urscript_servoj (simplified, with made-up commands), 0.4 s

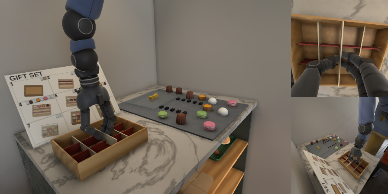R joints -15 131 -42 125 -25 7 -96, 363 -702 917, -5 -3 -100, -82 -57 5, 0, tips 0 -8 176, 15 11 177, -15 11 178. Torso joints 728. Base. Camera 308 -107 1225, -18 -94 -30, -98 21 -6
servoj([-0.2652, 2.2901, -0.7281, 2.1797, -0.4329, 0.1271, -1.6760])
rq_move(255)
set_thumb([0.000, -0.008, 0.176])
set_index([0.015, 0.011, 0.177])
set_middle([-0.015, 0.011, 0.178])
set_torso([0.728])
set_base([0.000, 0.000, 0.0000])

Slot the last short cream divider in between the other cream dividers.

servoj([-0.2666, 2.2842, -0.7299, 2.1811, -0.4303, 0.1146, -1.6772])
set_thumb([0.000, 0.013, 0.164])
set_index([0.015, -0.008, 0.167])
set_middle([-0.015, -0.008, 0.169])
set_base([0.000, 0.000, 0.0002])
